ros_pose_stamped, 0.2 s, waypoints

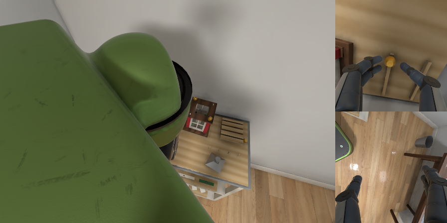R 339 -316 111, 40 -15 -90, 85 -31 43, 126, tips 0 -75 146, 12 74 147, -12 74 147. L 292 610 59, 3 -2 -100, -84 54 -3, 38, tips 0 28 145, 12 -27 147, -12 -27 147. Base. Head 68 55. Camera 59 69 998, 22 54 -82, 93 -38 0
right_pose: {position: {x: 0.3395, y: -0.3160, z: 0.1106}, orientation: {x: 0.800, y: 0.559, z: 0.125, w: 0.179}}
right_gripper: {position: 0.1261}
right_thumb: {thumb_x: 0.0000, thumb_y: -0.0749, thumb_z: 0.1456}
right_index: {index_x: 0.0115, index_y: 0.0737, index_z: 0.1467}
right_middle: {middle_x: -0.0115, middle_y: 0.0737, middle_z: 0.1467}
left_pose: {position: {x: 0.2922, y: 0.6099, z: 0.0593}, orientation: {x: -0.480, y: 0.877, z: -0.015, w: 0.007}}
left_gripper: {position: 0.0382}
left_thumb: {thumb_x: 0.0000, thumb_y: 0.0283, thumb_z: 0.1453}
left_index: {index_x: 0.0115, index_y: -0.0269, index_z: 0.1466}
left_middle: {middle_x: -0.0115, middle_y: -0.0271, middle_z: 0.1468}
base: {forward: 0.0000, left: 0.0000, turn_left: 0.000}
head: {pan: 1.181, tilt: 0.952}

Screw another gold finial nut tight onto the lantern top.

right_pose: {position: {x: 0.3398, y: -0.3163, z: 0.1104}, orientation: {x: 0.800, y: 0.559, z: 0.125, w: 0.179}}
right_index: {index_x: 0.0115, index_y: 0.0736, index_z: 0.1468}
right_middle: {middle_x: -0.0115, middle_y: 0.0736, middle_z: 0.1468}
left_pose: {position: {x: 0.2919, y: 0.6101, z: 0.0493}, orientation: {x: -0.480, y: 0.877, z: -0.015, w: 0.007}}
left_gripper: {position: 0.0383}
left_thumb: {thumb_x: 0.0000, thumb_y: 0.0282, thumb_z: 0.1453}
left_index: {index_x: 0.0115, index_y: -0.0276, index_z: 0.1467}
left_middle: {middle_x: -0.0115, middle_y: -0.0269, middle_z: 0.1469}
base: {forward: -0.0002, left: 0.0001, turn_left: 0.000}
